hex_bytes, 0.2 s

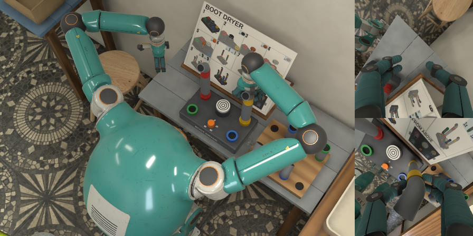R 180 1439 795, 3 100 3, 99 -3 11, 27, tips 0 -21 143, 12 24 146, -12 23 145. L -154 1550 1033, 1 100 -1, -2 1 100, 50, tips 0 34 145, 12 -33 146, -12 -33 147. Base. Camera 1701, -5 89 44, 100 6 0

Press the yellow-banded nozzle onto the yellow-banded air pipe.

800806785800800800E608008008008008008008008008008008008008008008009A5800800800800800800800800800800800800
